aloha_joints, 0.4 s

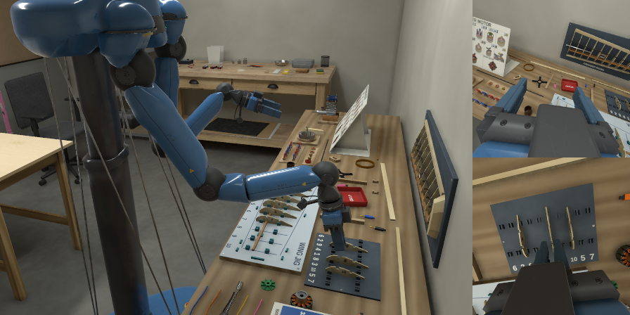R joints 0 23 79 -4 -88 15, 632 -232 74, 25 -7 -97, -27 -96 0, 14. L joints 33 -15 144 34 -66 -28, 467 330 310, 94 0 -34, 0 -100 0, 94. Torso joints 732. Base. Camera 403 -1171 752, -7 92 -40, 100 6 -2
[0.574, -0.266, 2.514, 0.594, -1.157, -0.482, 1.00, 0.003, 0.409, 1.379, -0.067, -1.536, 0.261, 0.15, 0.732, 0.000, 0.000, 0.000]

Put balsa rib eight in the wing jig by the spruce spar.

[0.575, -0.266, 2.514, 0.594, -1.157, -0.482, 1.00, 0.008, 0.427, 1.244, -0.067, -1.419, 0.263, 0.15, 0.732, 0.000, 0.000, 0.000]
